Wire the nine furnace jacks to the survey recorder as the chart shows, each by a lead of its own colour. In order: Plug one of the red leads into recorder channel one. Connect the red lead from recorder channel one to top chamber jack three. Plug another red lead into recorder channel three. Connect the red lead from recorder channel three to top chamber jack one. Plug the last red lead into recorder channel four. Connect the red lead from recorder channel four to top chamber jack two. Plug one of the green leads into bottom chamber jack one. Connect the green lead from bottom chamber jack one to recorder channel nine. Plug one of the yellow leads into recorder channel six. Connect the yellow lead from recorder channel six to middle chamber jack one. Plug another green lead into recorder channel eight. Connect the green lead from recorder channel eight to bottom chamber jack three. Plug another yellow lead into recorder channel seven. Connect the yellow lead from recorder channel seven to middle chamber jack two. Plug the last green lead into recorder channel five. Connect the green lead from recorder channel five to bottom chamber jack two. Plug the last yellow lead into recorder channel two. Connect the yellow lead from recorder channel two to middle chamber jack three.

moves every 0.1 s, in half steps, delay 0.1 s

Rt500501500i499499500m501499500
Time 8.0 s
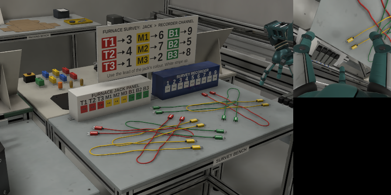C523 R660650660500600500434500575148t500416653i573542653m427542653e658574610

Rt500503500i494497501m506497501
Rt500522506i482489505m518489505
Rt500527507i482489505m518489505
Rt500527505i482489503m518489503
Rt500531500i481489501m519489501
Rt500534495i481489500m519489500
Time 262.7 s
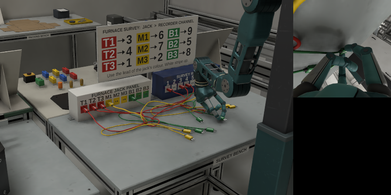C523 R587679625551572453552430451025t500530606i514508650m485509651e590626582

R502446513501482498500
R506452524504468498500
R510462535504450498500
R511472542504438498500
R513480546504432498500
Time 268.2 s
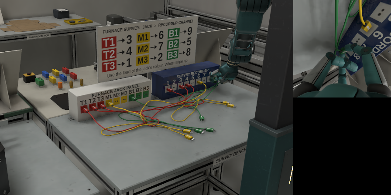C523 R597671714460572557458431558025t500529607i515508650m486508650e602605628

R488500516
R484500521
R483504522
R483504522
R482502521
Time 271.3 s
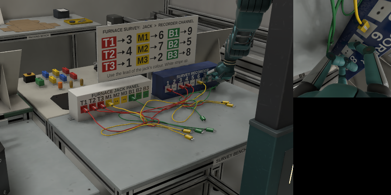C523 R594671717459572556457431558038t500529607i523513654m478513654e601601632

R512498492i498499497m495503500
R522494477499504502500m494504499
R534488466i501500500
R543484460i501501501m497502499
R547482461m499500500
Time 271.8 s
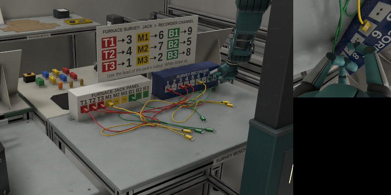C523 R599670712460572557458431559039t500529607i521512651m475515652e602606626

R547484461m503498500
R540486466
R531490474m503498500
R517492483
hold
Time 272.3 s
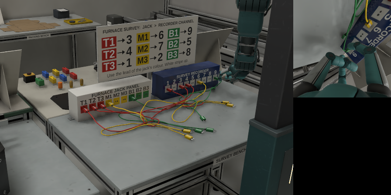C523 R609666704460572557459431559038t500529607i522513652m477513652e606612618

hold
hold
hold
hold
R495498503498510499500
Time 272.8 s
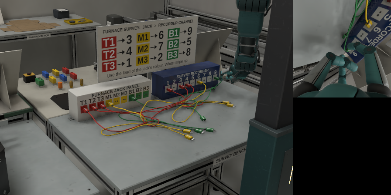C523 R609666703460572557459431559037t500529607i522513652m478513652e606612617

R483496507497524497500
R468494512495540496500
R459494517493554496500
R456496520490558496500
R456500523490558496500
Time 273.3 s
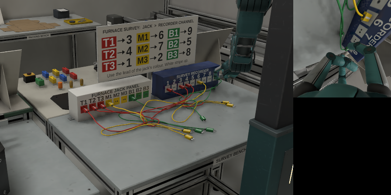C523 R603665706481575563477434572037t500529607i522513652m478513652e601613617

R461510524491550498500
R468520525494538500500
R476528519494526500500
R483530514496518502500
R491530508497510500500
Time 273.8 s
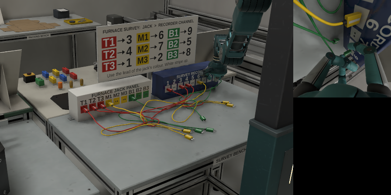C523 R595670712505580560505440580037t500529607i522513652m478513652e593608625

R497530503
R500528500i502501501
R500528497i503502502
R500526497i504502503
R501522496i504502502
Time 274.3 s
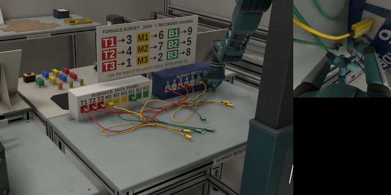C523 R595677712505580560506440580037t500529607i522513653m477513652e593606627

R501518496i504502501
R501514496i503502499
R501510496i501501498
Ri499500497
R500504497499502502500i498499498
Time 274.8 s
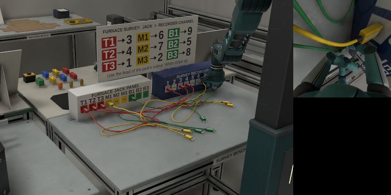C523 R595679712506580560506440580039t500529607i523513652m477513652e593606627

Ri497498499
Ri499499501
hold
R503506497
R503508497496502502500
R503512497493504502500i500500501
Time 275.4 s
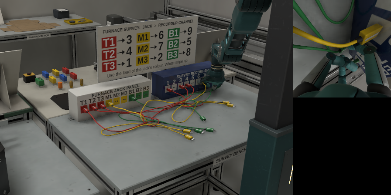C523 R595680712506580560506440580037t500529607i522512652m477513652e593606628

R504514495492506503500
R504514493492506503500
R505510494493504502500
R502508494
R502508494496502502500
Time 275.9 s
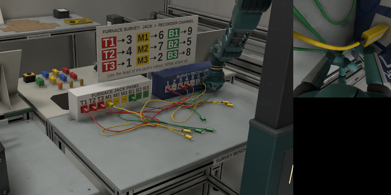C523 R595681711507583556509443582037t500529607i522513653m477513652e593602631

hold
hold
hold
Ri491495500m509495500
Ri484491492m514492495
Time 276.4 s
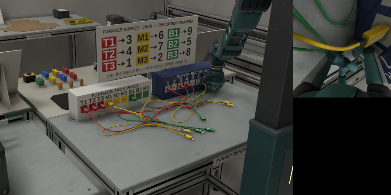C523 R595682711507583555509444582038t500529607i522513653m477513652e593602632

Ri484491492m516491492
Ri485491491m516491492
Ri485491490m516491491
hold
hold
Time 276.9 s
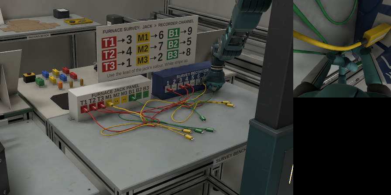C523 R596682711507583555510444583025t500529607i512507650m483510651e593602632

hold
hold
hold
R501500496
R502494494500498500500
R504488493502498501500
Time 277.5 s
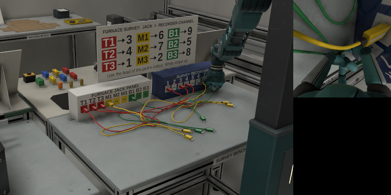C523 R596681711507583555509444583025t500529607i512507649m483510651e593603631

R504482493502496501500
R507476492504490501500
R508474494506482500500
R512474495508472499500
R514472496510462501500
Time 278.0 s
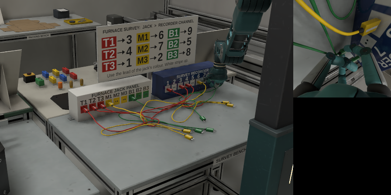C523 R597675709499581559499441581025t500529607i512507649m483510651e595609624

R514476496511456502500
R513480501511452502500
R512490505513446503500
R511494509512444505500
R509500508509454505500
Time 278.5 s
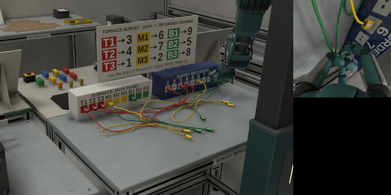C523 R599671710470574560468433567025t500529607i512507650m483510651e601610622

R506500505506468502500
R503500503504482501500
hold
hold
hold
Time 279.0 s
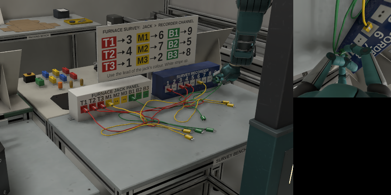C523 R600671710460572557459430559025t500529607i512507650m484510651e603608624

hold
hold
hold
R495500503
R491498508502500501500
R487496515503500503500
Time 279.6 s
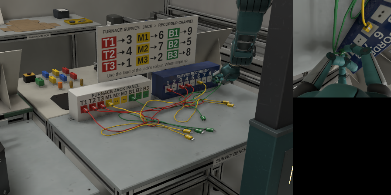C523 R599671711460572557459430559025t500529607i512507650m484510651e603608624

R484496518505500504500
R483496520
R484500518502500501500
R487500518
R487502518
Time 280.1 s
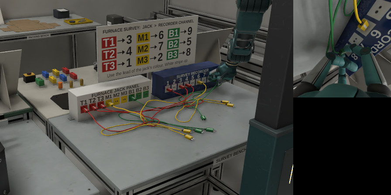C523 R596671715459570559461428558025t500529607i512507649m484509650e602605628

R486502517
R488502514
R491502513
hold
hold
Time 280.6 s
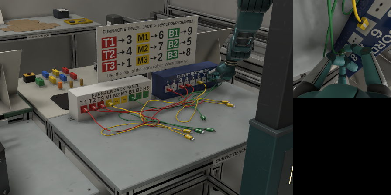C523 R595671716459570559461428558025t500529607i513507649m484509650e602603630

hold
Ri501501498m498501499
Ri507504499m493504498
Ri507504498m493504498
Ri507504498m492505498
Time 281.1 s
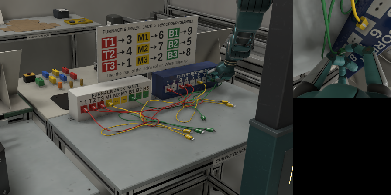C523 R594671718458569559461428557030t500529607i516509648m481511648e601603630

Rt500500499i508505501m495503502
Ri505503503m496502504
Rt500500501i502501503m501499503
R499500502t500500501i500500504m503498503
Ri499499503m504498502
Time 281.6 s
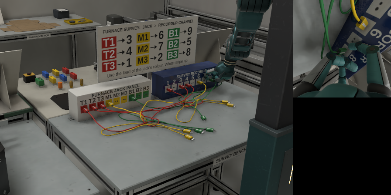C523 R594671717458569559461428557038t500530607i523513649m478513650e601602630

Rm500500502
Rm498501501
Ri503502501m495503500
R499500502i505503500m493504499
R503500497i506504498m492504498
R508500488498500499500i507504498m492505499
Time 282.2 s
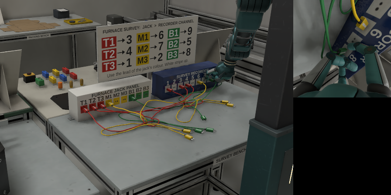C523 R594671717458569559461428557039t500529607i523513650m476514650e601603630

R515500476497500497500i505503498m495503500
R523500467495500496500i499499500m498501502
R522500469i496498501m502499503
R514502478497500497500m507496502
R506502490498500499500i497498501m507496502
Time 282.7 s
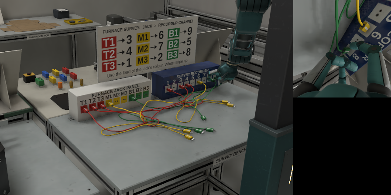C523 R598671711460572557459430559043t500530607i525515649m473515651e602608624

R501500498i498499502m506497501
Ri498499502m502499500
Rm499500500
Ri493496501m509495500
Ri493496502m508495501
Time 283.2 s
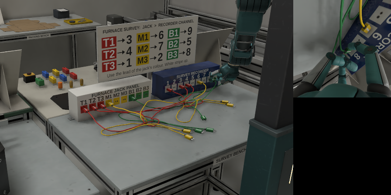C523 R598671711460572557459431559037t500530607i522513652m479512652e602608624

Ri492496501m508496500
Ri493496500
hold
hold
hold
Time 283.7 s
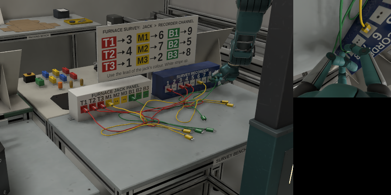C523 R598671711460572557459431559023t500529607i513508653m487507653e602608624

Ri498499499
Ri497498498m501499499
Ri497498497
Ri499499499
Rt500500499i501500500
Rm500500501
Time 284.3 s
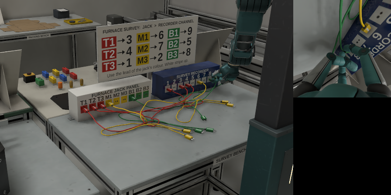C523 R598671711460572557459431559022t500529606i512507652m488507652e602608624

Ri500500501
R499500502
R495498506
R492498512t500500498m500500499
R489498519i501501500
R486496525i502501500
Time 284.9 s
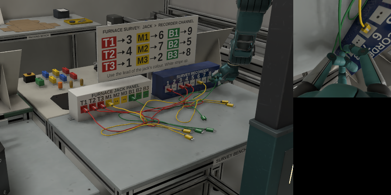C523 R598671711460573556459431560021t500529605i511506652m487507653e602608625

R484496531i505503502m501499499
R482496532t500500501i507504504m502499499
R485498527i509505505m503498499
R485496527t500500502m504498500
R482498527
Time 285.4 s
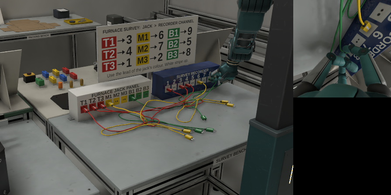C523 R598671713460573556459432560020t500529605i509505650m487508652e602604628

hold
hold
R486498522
R488498516
R496492507
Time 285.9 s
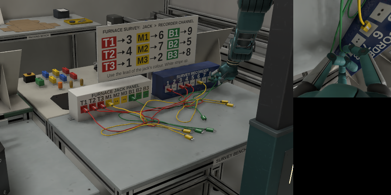C523 R598671713460573556458431560020t500529606i510506650m487507653e602605628

R502486494
R508474478502494501500t500500499i503502502m500500499
R513464461502486501500i503502502
R509464444500470500500t500500501i499500500
R501470438500454500500i498499499
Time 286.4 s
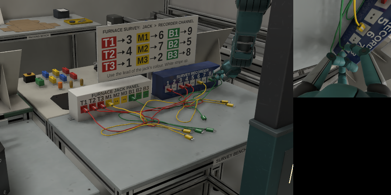C523 R599664706455572552453431554023t500530606i514508654m488507652e603611620

R491478437500440500500
R483482437500432500500
R477486438499430502500
R473488437499428502500
R473490434500428500500
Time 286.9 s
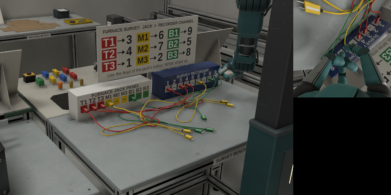C523 R596660690435572523432431525022t500530607i513507653m488507652e605613617

R473492434500428500500t500500499
R473494437500430500500t500500498
R470498437499430502500
R469502436499428502500
R469502436499428502500t500500501
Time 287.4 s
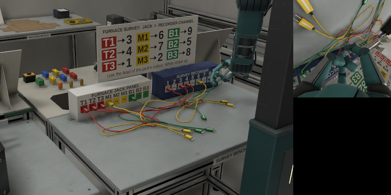C523 R588659672433572480431431480022t500530605i513507653m488507652e602614616

R466506436500430500500t500500502
R464510434500430500500
R464512432500428500500
R464514432500430500500t500500498
R464516432500430500500
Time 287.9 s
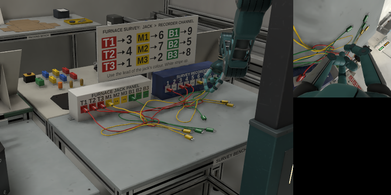C523 R579661652462572442460431440022t500530606i513507653m488507652e593618610

R462518430499430502500
R462520430499432502500
R464524432499436502500
R470530443500446500500t500500501
R479536458500460500500
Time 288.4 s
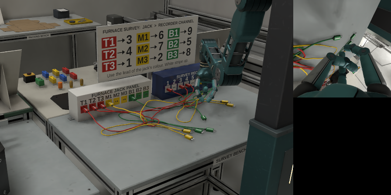C523 R572667635500572430499430428022t500530605i513507653m488507652e586623599

R488532477499478502500t500500502
R495524490499490502500t500500501
R498514499
Rt500500498
hold
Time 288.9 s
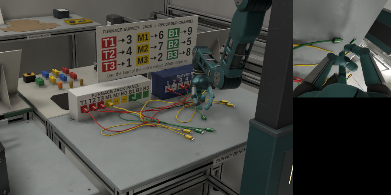C523 R570672632507572430507430429022t500530606i513507653m488507652e585624596

Rt500499498
Ri508505499m491505500
Rt500500501
Ri508505500m492505500
hold
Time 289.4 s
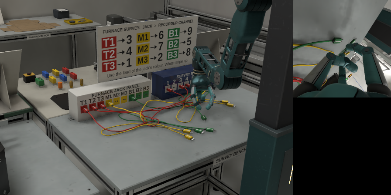C523 R570672632507572431507430429034t500529605i520511652m480512652e585624596

Rt500500501
Rt500500501
hold
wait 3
R503508500500502500500
R504518498500504500500
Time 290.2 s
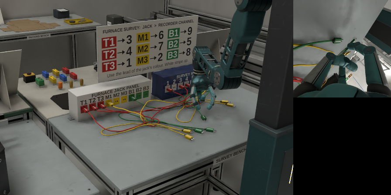C523 R570672632507572431507430429037t500529606i522513652m478513652e585624596

R505532497500506500500
R505538497503506500500
R505538497
R504530498500502500500
R502520501
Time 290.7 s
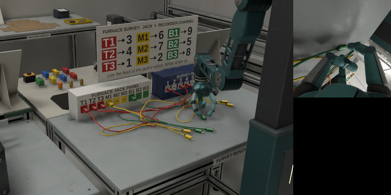C523 R572681631504572431504430428037t500529606i522513652m478513652e586625594

R499512502
R500506500
hold
hold
hold
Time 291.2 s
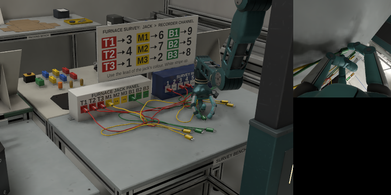C523 R572683631504572431504430428037t500529606i522513652m478513652e586625595

Ri492495501m508495501
Ri485491493m515491493
Ri484491492m516491492
Ri484491491m516491491
Ri485491491m515491491
hold
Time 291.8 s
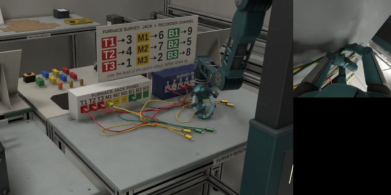C523 R572683631504572431504430428026t500529606i515509651m486508650e586625595

hold
hold
hold
R500496500
R500490500
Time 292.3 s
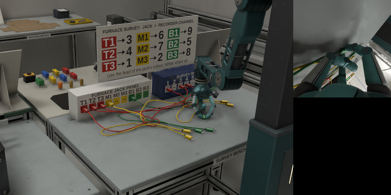C523 R572683631504572431504430428025t500529606i515509651m486508650e586625595

R500480500
R500470500
R499454502
R500446500
R500452500
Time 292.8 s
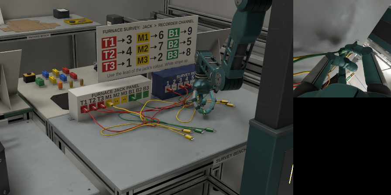C523 R571674631504572431504431428025t500529606i515509651m486508650e586625594

R500466500
R500482500
hold
hold
hold
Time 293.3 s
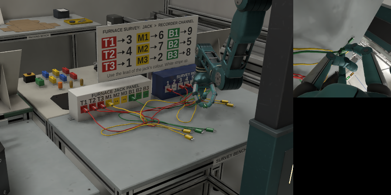C523 R572669631504572431504431428025t500529606i515509651m486508650e586624595

hold
hold
hold
hold
hold
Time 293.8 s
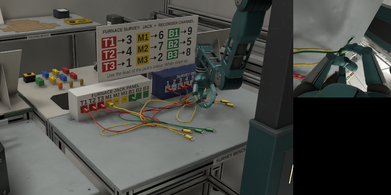C523 R572669631504572431504430428025t500529606i515509651m486508650e586624595

hold
R496496502502510501500
R489492504503520503500
R482486506503536503500
R475482507505552504500
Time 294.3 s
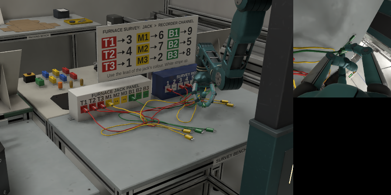C523 R569668632494573432495432427025t500529606i515509651m486508650e586625595

R468480509505564504500
R464478508503568505500
R465480507502570504500
R464482505500570506500
R461484506500570506500
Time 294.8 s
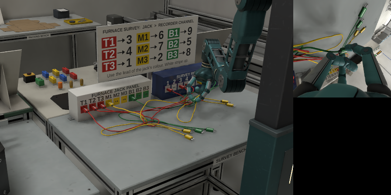C523 R560663634458574447460433437025t500529606i515509651m486508650e588626591

R459488504499570507500
R461490503498572506500
R459494501498572506500
R456496502498570506500
R453500502496570505500
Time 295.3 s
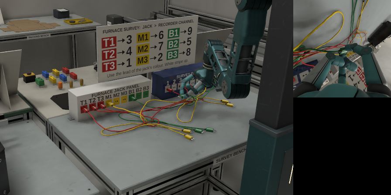C523 R549660636432571483434430472025t500529606i515509651m486508650e590628581

R455502503496570505500
R453504502496572505500
R452506503495572503500
R449510504495572503500
R449512504493572502500
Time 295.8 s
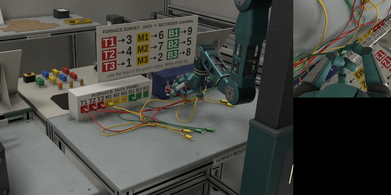C523 R536662638433569528435428522025t500529606i515509650m486508650e592629570

R449514504494570500500
R447514509493566499500
R449518516494558498500
R451522529496544499500
R454524537497528500500
